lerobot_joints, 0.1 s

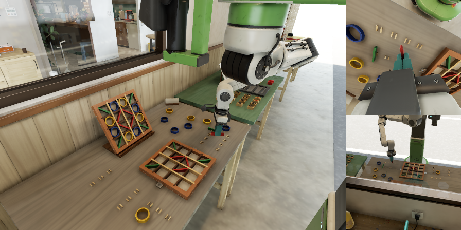R joints 111 91 -131 127 -119 57 -9, 459 -223 72, 2 -2 -100, -55 83 -2, 6. Torso joints 525. Base. Camera 175 571 650, 51 -70 -51, -80 -60 2
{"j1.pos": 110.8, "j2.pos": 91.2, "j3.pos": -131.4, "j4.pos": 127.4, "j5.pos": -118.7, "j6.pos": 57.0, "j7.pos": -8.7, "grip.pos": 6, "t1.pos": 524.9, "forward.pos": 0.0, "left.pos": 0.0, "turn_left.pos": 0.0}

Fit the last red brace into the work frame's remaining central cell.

{"j1.pos": 106.7, "j2.pos": 90.5, "j3.pos": -132.2, "j4.pos": 130.5, "j5.pos": -121.5, "j6.pos": 58.4, "j7.pos": -10.3, "grip.pos": 0, "t1.pos": 524.9, "forward.pos": 0.0, "left.pos": 0.0, "turn_left.pos": 0.0}
